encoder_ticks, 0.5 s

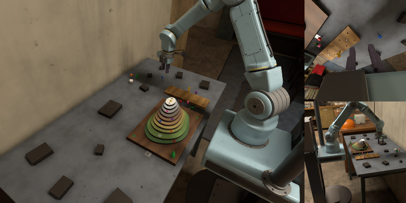R joints 30 35 21 106 -33 50 -73, 536 -129 939, -1 -3 -100, 89 -46 1, 28. Torso joints 521. Base. Camera 164 674 1445, 37 -67 -64, -85 -52 5
2388,2442,2289,3258,1673,2614,1217,28,521,0,0,2048

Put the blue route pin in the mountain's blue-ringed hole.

2428,2604,2261,3100,1664,2592,1167,28,521,0,0,2048
